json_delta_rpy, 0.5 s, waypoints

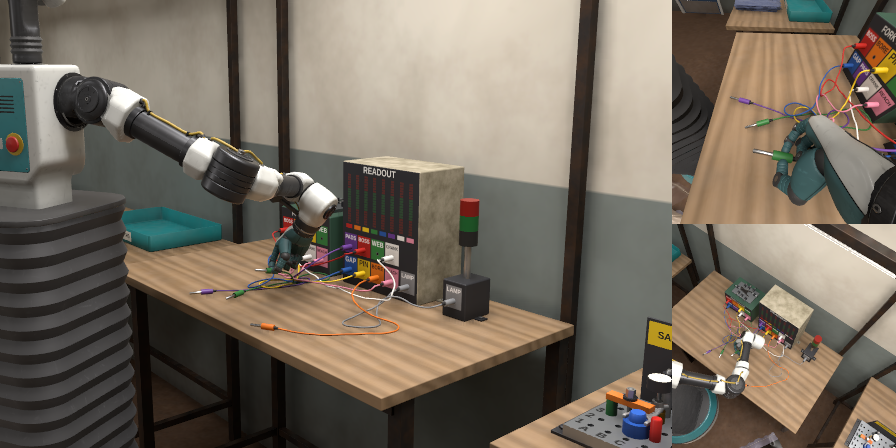R 285 -440 920, -46 23 -86, 76 61 -24, 2, tips 18 34 106, 20 57 107, 6 45 63, -10 41 57, -22 41 51. Base. Camera -1329 -1266 1435, 91 37 -21, 38 -93 0

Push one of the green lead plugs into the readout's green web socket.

{"arm": {"position": {"x": 10.4, "y": -38.9, "z": 10.0}, "rotation": {"roll": -17.6, "pitch": 11.5, "yaw": -32.4}, "grip": 0.00, "thumb": {"thumb_x": 1.0, "thumb_y": 8.0, "thumb_z": -4.0}, "index": {"index_x": 0.0, "index_y": -6.8, "index_z": -3.4}, "middle": {"middle_x": 0.0, "middle_y": 0.8, "middle_z": -0.9}, "ring": {"ring_x": -0.2, "ring_y": 2.3, "ring_z": -1.4}, "little": {"little_x": 0.4, "little_y": -0.1, "little_z": 0.1}}, "base": {"forward": 0.1, "left": 0.0, "turn_left": 0.0}}
